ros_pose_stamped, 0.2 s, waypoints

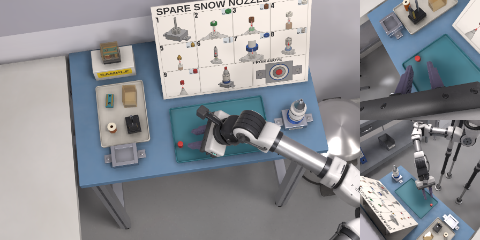R 725 11 928, 30 53 -79, 85 -52 -2, 31. Camera 218 137 2465, 35 -6 -94, -28 -96 -4
pose: {position: {x: 0.7252, y: 0.0107, z: 0.9277}, orientation: {x: -0.828, y: -0.459, z: -0.277, w: 0.167}}
gripper: {position: 0.0306}

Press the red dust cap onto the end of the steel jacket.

pose: {position: {x: 0.7303, y: 0.0290, z: 0.9145}, orientation: {x: -0.789, y: -0.506, z: -0.294, w: 0.190}}
